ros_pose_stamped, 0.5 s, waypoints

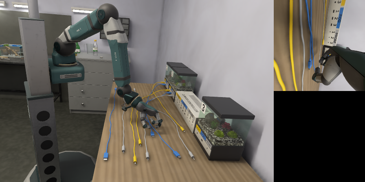R 314 -534 34, -22 -75 -62, 96 -28 0, 10, tips 17 29 106, 18 65 108, 7 44 74. Base. Camera -175 -1076 491, 53 77 -35, 84 -54 8
pose: {position: {x: 0.3142, y: -0.5342, z: 0.0342}, orientation: {x: 0.720, y: 0.542, z: -0.348, w: 0.260}}
gripper: {position: 0.0102}
thumb: {thumb_x: 0.0174, thumb_y: 0.0291, thumb_z: 0.1061}
index: {index_x: 0.0176, index_y: 0.0648, index_z: 0.1078}
middle: {middle_x: 0.0066, middle_y: 0.0439, middle_z: 0.0739}
base: {forward: 0.0000, left: 0.0000, turn_left: 0.000}

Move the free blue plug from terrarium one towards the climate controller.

pose: {position: {x: 0.3142, y: -0.5345, z: 0.0001}, orientation: {x: 0.720, y: 0.542, z: -0.347, w: 0.260}}
gripper: {position: 0.0161}
thumb: {thumb_x: 0.0174, thumb_y: 0.0251, thumb_z: 0.1061}
index: {index_x: 0.0164, index_y: 0.0678, index_z: 0.1077}
middle: {middle_x: 0.0066, middle_y: 0.0440, middle_z: 0.0741}
